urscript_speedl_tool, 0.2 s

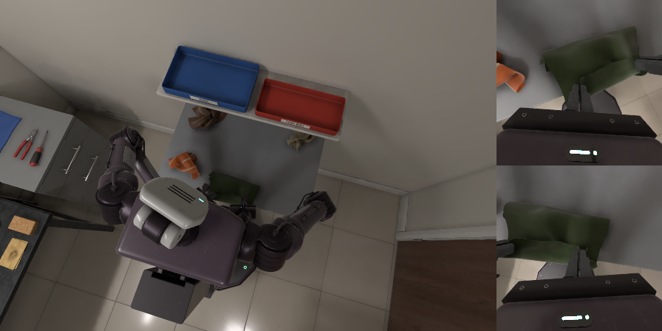R -20 1233 180, 2 85 53, 100 -1 -3, 2. L -162 1231 215, 36 85 39, 74 -1 -67, 3. Base. Camera 2041, 0 96 28, 100 0 0

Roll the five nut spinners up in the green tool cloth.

speedl(in_tool([0.004, -0.012, -0.002, 0.03, 0.00, 0.02]), a=5) # right
rq_move(248) # right
speedl(in_tool([0.003, 0.004, -0.001, -0.03, 0.01, -0.01]), a=5) # left
rq_move(247) # left
set_base([0.000, 0.000, 0.00])
